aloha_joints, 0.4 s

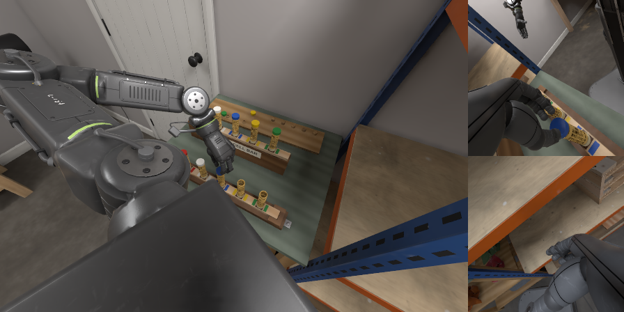R joints 111 126 -132 125 -76 56 -141, 263 -329 105, -14 87 -48, 76 -21 -61, 81, tips 13 -10 103, 18 89 104, 3 90 105, -11 90 102, -24 88 86. L joints 71 114 -92 136 120 -56 -78, 238 323 148, 0 0 -100, -13 99 0, 20, tips 13 -23 104, 20 -55 105, 5 -55 105, -8 -34 55, -18 -33 50. Torso joints 792. Base. Head 53 53. Camera 95 60 595, 36 49 -80, 80 -60 0
[1.231, 1.998, -1.601, 2.375, 2.092, -0.985, -1.353, 0.24, 0.013, -0.023, 0.104, 0.020, -0.055, 0.105, 0.005, -0.055, 0.105, -0.008, -0.034, 0.055, -0.018, -0.033, 0.050, 1.930, 2.204, -2.299, 2.186, -1.321, 0.984, -2.455, 1.00, 0.013, -0.010, 0.103, 0.018, 0.089, 0.104, 0.003, 0.090, 0.105, -0.011, 0.090, 0.102, -0.024, 0.088, 0.086, 0.792, 0.000, 0.000, 0.000, 0.932, 0.920]

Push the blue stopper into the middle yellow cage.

[1.231, 1.998, -1.602, 2.375, 2.092, -0.985, -1.354, 0.07, 0.013, -0.029, 0.105, 0.020, -0.046, 0.106, 0.005, -0.047, 0.105, -0.008, -0.033, 0.054, -0.018, -0.033, 0.050, 1.930, 2.204, -2.299, 2.186, -1.321, 0.983, -2.455, 1.00, 0.013, -0.010, 0.103, 0.018, 0.089, 0.104, 0.003, 0.090, 0.105, -0.011, 0.090, 0.102, -0.024, 0.088, 0.086, 0.792, 0.000, 0.000, 0.000, 0.932, 0.920]
